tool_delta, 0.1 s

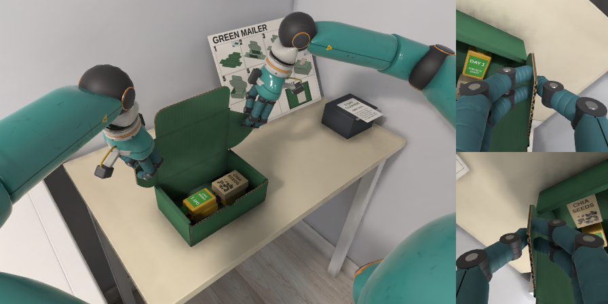R 54 448 665, -35 93 10, 16 16 -97, 0, tips 0 -8 145, 12 6 146, -12 7 146. L -166 449 492, -2 93 36, -91 -17 39, 0, tips 0 8 145, 12 -6 146, -12 -7 147. Base. Camera 617, 1 64 77, 100 -2 0

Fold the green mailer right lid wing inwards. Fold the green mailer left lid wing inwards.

R500509502505499517500t500520489i500484492m500486493 L499491501496499483500t500480489i500515493m500516492
